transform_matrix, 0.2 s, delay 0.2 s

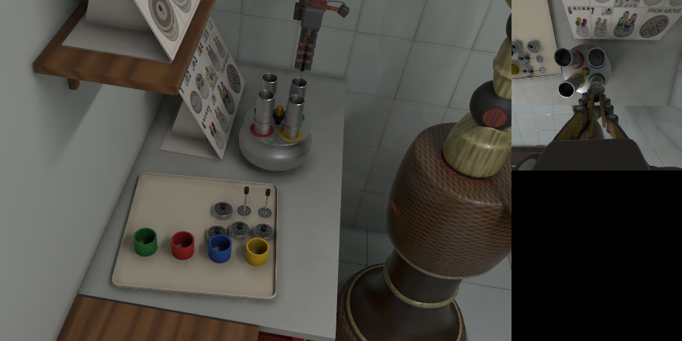R 476 -265 321, 0 1 -100, -24 -97 -1, 10. Camera 883 1023 1168, -17 -70 -69, -98 15 9
matrix: 0.971 -0.239 0.003 0.476 -0.239 -0.971 0.011 -0.265 0.000 -0.012 -1.000 0.321; gripper: 0.010

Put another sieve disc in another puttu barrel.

matrix: 0.971 -0.239 0.005 0.476 -0.239 -0.971 0.010 -0.265 0.002 -0.011 -1.000 0.278; gripper: 0.000
